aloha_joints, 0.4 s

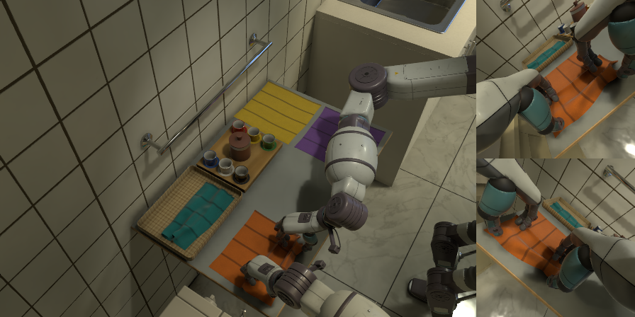R joints 100 -4 -97 93 -144 92 -79, 608 312 32, 1 -1 -100, 100 -3 1, 42, tips 21 27 153, 30 89 155, 6 89 155. L joints 35 69 -17 105 71 -52 -6, 655 465 25, 0 0 -100, -91 41 0, 43, tips 21 -26 153, 30 -90 155, 5 -90 154. Torso joints 444. Base. Camera 507 987 1278, 24 -58 -78, -94 -35 -2
[0.618, 1.197, -0.290, 1.834, 1.243, -0.906, -0.098, 0.36, 0.021, -0.026, 0.153, 0.030, -0.090, 0.155, 0.005, -0.090, 0.154, 1.744, -0.067, -1.701, 1.625, -2.508, 1.614, -1.372, 0.35, 0.021, 0.027, 0.153, 0.030, 0.089, 0.155, 0.006, 0.089, 0.155, 0.444, 0.000, 0.000, 0.000]

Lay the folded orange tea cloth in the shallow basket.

[0.615, 1.198, -0.289, 1.836, 1.243, -0.904, -0.096, 0.37, 0.021, -0.026, 0.153, 0.030, -0.090, 0.154, 0.005, -0.090, 0.154, 1.734, -0.069, -1.715, 1.614, -2.519, 1.600, -1.367, 0.37, 0.021, 0.026, 0.154, 0.030, 0.090, 0.155, 0.006, 0.091, 0.155, 0.444, 0.000, 0.000, 0.000]
